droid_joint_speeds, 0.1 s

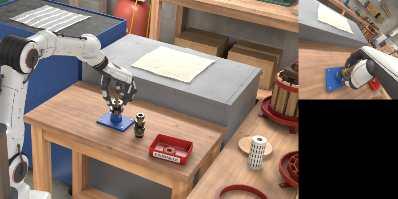R joints 18 10 102 -49 51 49, 618 -259 107, 1 -1 -100, 50 -86 1, 41, tips 20 36 176, 33 98 178, 8 97 178, -15 61 80, -31 60 72. Torso joints 351. Camera -1147 -523 1088, 88 7 -48, 11 -99 7

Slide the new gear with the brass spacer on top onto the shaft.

[0.00, -0.01, -0.02, 0.01, 0.02, -0.03, 0.81, -0.006, -0.104, 0.034, 0.009, 0.046, 0.014, 0.000, 0.044, 0.017, 0.000, 0.000, 0.000, 0.000, 0.000, 0.000, 0.000]
